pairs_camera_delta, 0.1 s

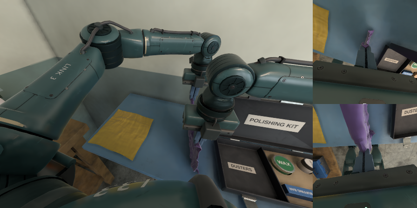R 123 109 332, 0 75 66, 99 11 -13, 2. L 158 -29 490, 0 75 66, 99 10 -11, 2. Base. Head 20 41. Camera 530, 0 -75 -66

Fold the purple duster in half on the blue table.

R: position x=-31 y=+20 z=+24 rotation rx=+0.5 ry=-0.4 rz=-0.3 grip=-2 | L: position x=-31 y=+20 z=+24 rotation rx=-0.1 ry=-0.1 rz=+0.0 grip=-2 | base forward=+0 left=+0 turn_left=+0.0 | head pan=-0.1 tilt=+0.0
